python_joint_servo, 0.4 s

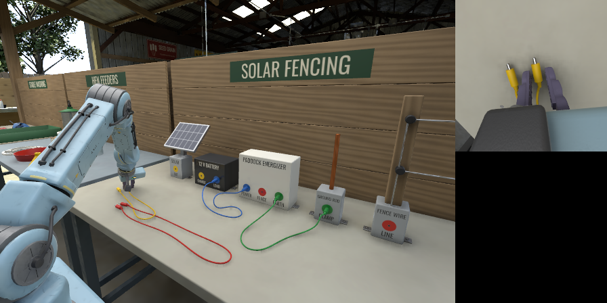R joints -26 50 20 90 -6 24 -43, 530 439 15, 12 42 -90, 96 -29 -1, 21. Torso joints 500. Base. Camera 12 -487 427, 79 55 -25, 57 -82 0
arm.servo_j([-0.455, 0.871, 0.353, 1.571, -0.101, 0.418, -0.747])
arm.gripper.move(0.021)
torso.move(0.500)
base.move(0.000, 0.000, 0.000)

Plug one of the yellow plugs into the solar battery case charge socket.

arm.servo_j([-0.455, 0.873, 0.353, 1.573, -0.100, 0.413, -0.746])
arm.gripper.move(0.000)
